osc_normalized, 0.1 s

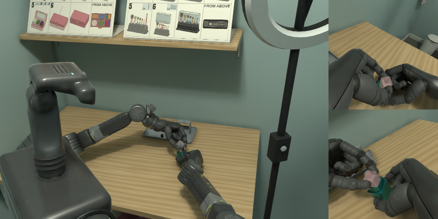R 558 197 829, 0 86 -50, 100 0 0, 16, tips 15 26 124, 15 69 125, 7 45 63, -10 43 55, -22 42 51. L 559 203 879, -4 -73 -68, -100 4 1, 8, tips 16 -31 124, 16 -62 125, 7 -45 63, -10 -43 56, -22 -42 51. Base. Camera -54 -581 1616, 49 72 -49, 81 -59 -5

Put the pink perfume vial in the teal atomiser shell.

[0.000, 0.000, 0.000, 0.000, 0.000, 0.000, 0.99, 0.000, 0.000, 0.000, 0.000, 0.000, 0.000, 0.000, 0.000, 0.000, 0.000, 0.000, 0.000, 0.000, 0.000, 0.000, -0.001, -0.001, -0.006, 0.000, 0.000, 0.000, 1.00, -0.006, 0.037, 0.006, -0.006, -0.038, 0.006, 0.000, 0.000, 0.000, 0.000, 0.000, 0.000, 0.000, 0.000, 0.000, 0.000, 0.000, 0.000]
